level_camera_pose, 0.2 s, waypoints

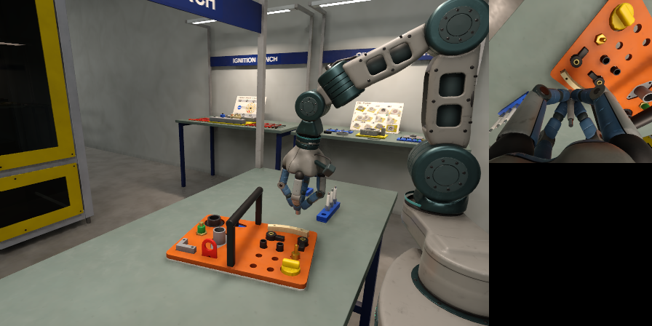R 149 302 727, -5 99 12, -92 -9 39, 11, tips 0 -15 157, 15 0 157, 0 15 157, -15 0 157. Base. Camera 413, 0 26 97, 100 -1 0
R537575432495599512408491539011t500500500i500500500m500500500r500500500 B500500500

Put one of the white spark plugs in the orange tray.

R530575423490599511402489514000t500514492i479500488m500479488r521500488
